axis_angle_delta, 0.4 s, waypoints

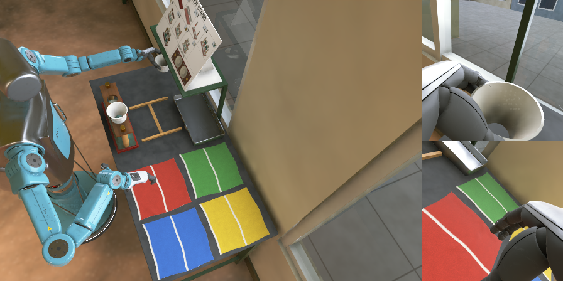R 404 -287 173, 0 0 -100, 98 18 0, 87, tips 15 -4 124, 21 97 126, 4 97 125. L 661 439 100, 67 -36 -65, -47 -88 0, 66, tips 14 -4 124, 21 -88 125, 4 -82 125. Base. Camera 405 -844 1500, 23 45 -86, 95 -29 10

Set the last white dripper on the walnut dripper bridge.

right position: 0.0 0.0 0.0; gripper: 8.7; thumb: 0.0 0.0 0.0; index: 0.0 0.1 0.0; middle: 0.0 0.0 0.0
left position: -5.2 -2.7 2.2; rotation: -0.06 0.02 -1.00 7.0; gripper: 5.1; thumb: 0.3 -1.7 0.0; index: 0.0 1.1 0.0; middle: 0.0 0.4 -0.1
base: 0.0 0.0 0.0
